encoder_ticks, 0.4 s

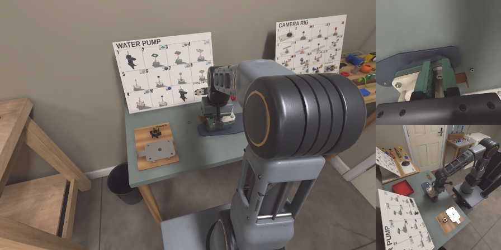R joints 9 7 116 0 57 -2, 430 -58 96, 0 0 -100, 12 99 0, 15. Torso joints 424. Base. Head -14 49. Camera 16 147 590, 64 -16 -75, -25 -97 0
2150,2122,3369,2047,2701,2024,15,424,0,0,2048,1885,2601

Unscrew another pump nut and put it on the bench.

2129,2133,3353,2046,2706,2679,15,424,0,0,2048,1886,2601
